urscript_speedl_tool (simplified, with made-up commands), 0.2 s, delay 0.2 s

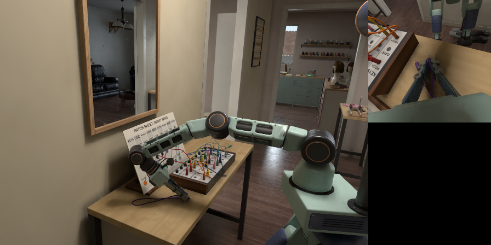R 18 624 1015, 70 71 11, 15 0 -99, 11. Base. Camera 1450, 1 28 96, 100 -3 0

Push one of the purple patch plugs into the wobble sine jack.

speedl(in_tool([0.130, -0.015, -0.097, -0.14, -0.51, 0.18]), a=5)
rq_move(255)
set_base([0.000, 0.000, 0.00])
